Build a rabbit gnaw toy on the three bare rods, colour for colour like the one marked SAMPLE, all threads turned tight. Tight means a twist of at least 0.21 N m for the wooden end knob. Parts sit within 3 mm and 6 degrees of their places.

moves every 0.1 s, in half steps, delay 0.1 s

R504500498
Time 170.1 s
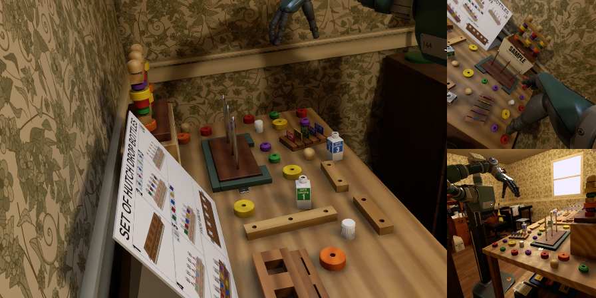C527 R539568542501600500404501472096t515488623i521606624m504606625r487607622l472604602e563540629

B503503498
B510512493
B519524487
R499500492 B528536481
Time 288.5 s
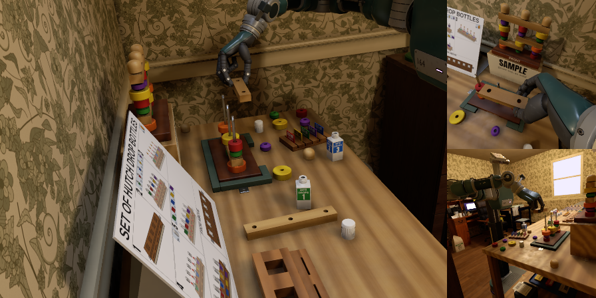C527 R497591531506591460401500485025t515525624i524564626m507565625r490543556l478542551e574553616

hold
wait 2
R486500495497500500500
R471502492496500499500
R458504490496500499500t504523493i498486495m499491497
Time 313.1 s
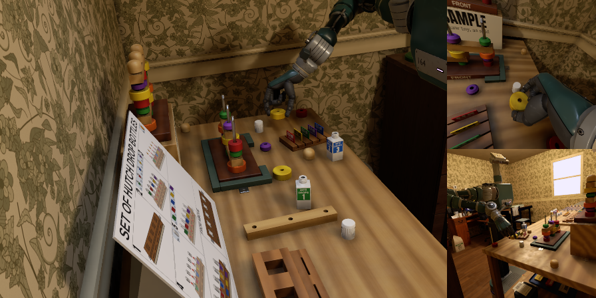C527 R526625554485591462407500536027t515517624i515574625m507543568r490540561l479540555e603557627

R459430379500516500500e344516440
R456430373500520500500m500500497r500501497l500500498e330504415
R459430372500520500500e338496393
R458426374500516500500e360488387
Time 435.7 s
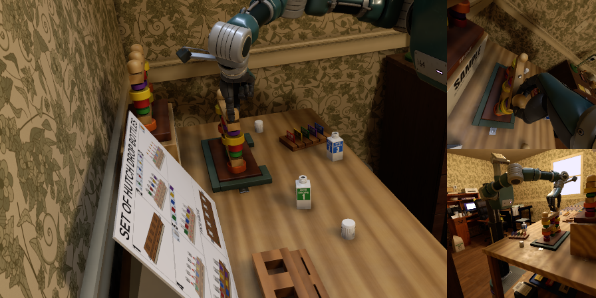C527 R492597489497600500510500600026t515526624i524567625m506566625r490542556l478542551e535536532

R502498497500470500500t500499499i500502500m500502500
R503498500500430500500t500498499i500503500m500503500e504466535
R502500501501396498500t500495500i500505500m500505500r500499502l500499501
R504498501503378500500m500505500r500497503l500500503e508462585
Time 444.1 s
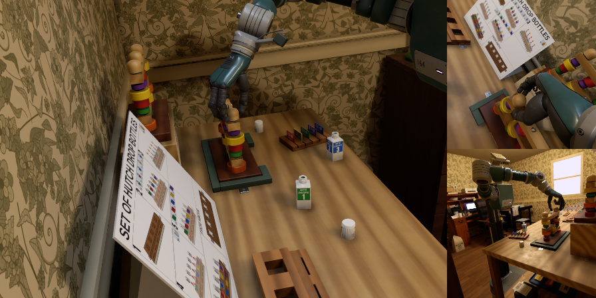C527 R493597489500600500432500426040t514520624i524574626m506574625r490541565l478539559e543538582

R501500498500420500500r500500501
R501500498500420500500e485546487
R504500498500418500500
R502500497500406500500
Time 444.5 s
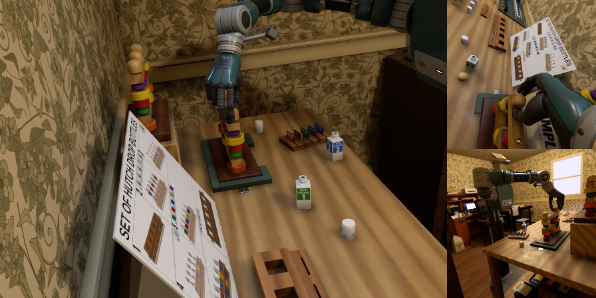C527 R493597489500600500475501403040t514520624i524574626m506574625r490541566l478539560e541544580

R504500498500392500500e467536422
R502502497502380501500
R502500497502376501500
R505500496502374501500e478504356
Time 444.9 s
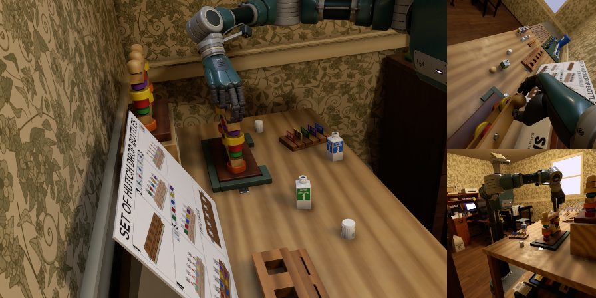C527 R492597489500600500545500411040t514520624i524574626m506574625r490541566l478539560e535551567

R507498497502378501500
R506496499502416501500
hold
R502500504504494501500
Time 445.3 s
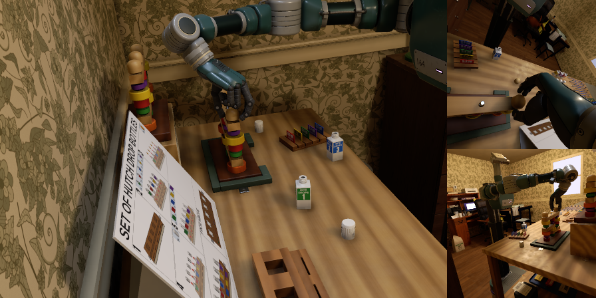C527 R493597488500600498595499468040t514520624i524574626m506574625r490541566l478539560e532551542

R503500502
Rt501502500i500497500m500498500
R504500498502502501500t501508500i500491500m500492500
R504500501502506501500t500512500i500489500m500488500
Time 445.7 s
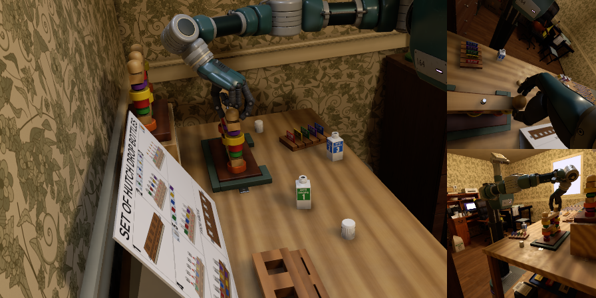C527 R493597489500600499596499471039t515520624i524573626m506574625r490541566l478539560e532551540

R504500501500510500500i500493499m500493500
R504500501500510500500t500501500m500499500
R504502501500512500500t502508498i499496499m500497499r500500499l501501499
R503500500500514500500t503516495i499492498m499493497r500500497l501501498
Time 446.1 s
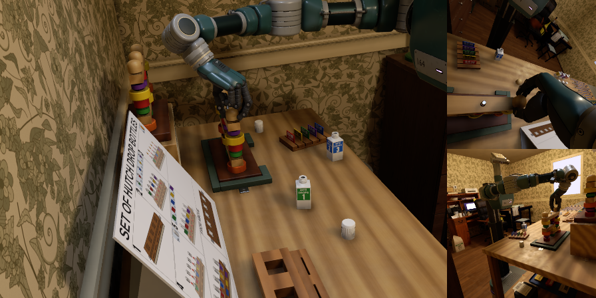C527 R493597489500600500594500466027t514524625i524565626m506567626r490541566l478539560e532551542

R503500500500520500500t503522493i499490497m499490496l501500497
R504498498500530500500r500500497l501500497
R503498500499554502500t503521494i498489497m500490496r500500497
R503498500499582502500r500500497l500500498
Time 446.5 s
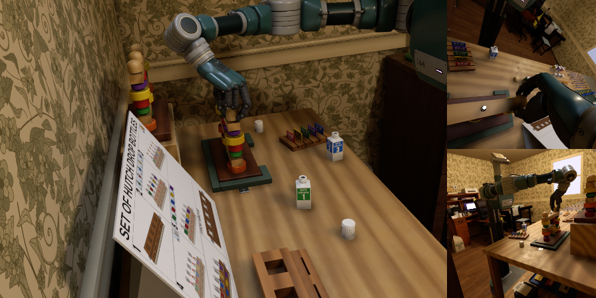C527 R493598489500600500588500453024t514526624i524564625m506566625r490540563l479539557e532552547

R503498500500598500500r500500497l500500498
R503498500500602500500
R500498500500602500500r500501497l500501498
R502498501499602502500
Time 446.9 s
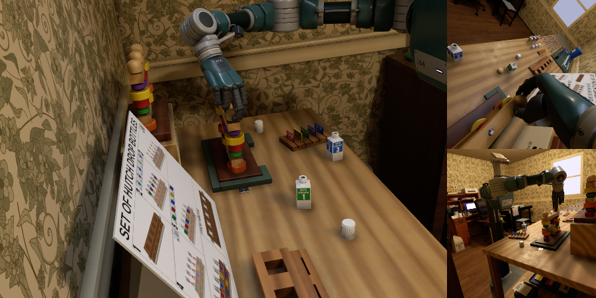C527 R493598489500600501544501410024t514526624i524564626m506566625r490540559l479539554e535554567

R500498500499602502500
R501498498500602500500m500489496r499501498l500501498
R501498498500602500500
R503496500500602500500
